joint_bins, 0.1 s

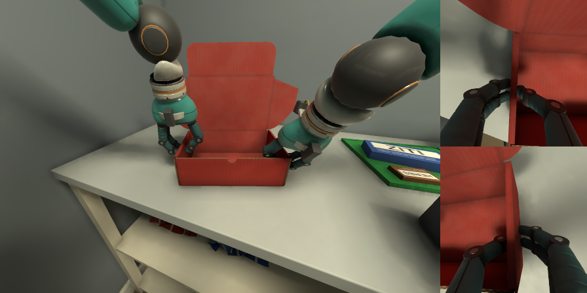R joints 108 51 -124 114 -140 41 30, 507 -141 863, 53 12 -84, -1 -99 -15, 5, tips 0 -6 143, 12 15 145, -12 17 144. L joints 117 36 -127 93 -83 39 -15, 531 94 883, 28 0 -96, -2 -100 0, 4, tips 0 11 145, 12 -11 146, -12 -10 146. Torso joints 483. Base. Head 0 28. Camera 199 0 1066, 88 0 -47, 0 -100 0

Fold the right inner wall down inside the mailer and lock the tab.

124 130 133 128 129 131 123 0 128 129 127 128 127 127 128 127 127 129 128 128 129 128 128 128 15 128 130 128 128 126 128 128 126 128 128 128 128 128 128 128
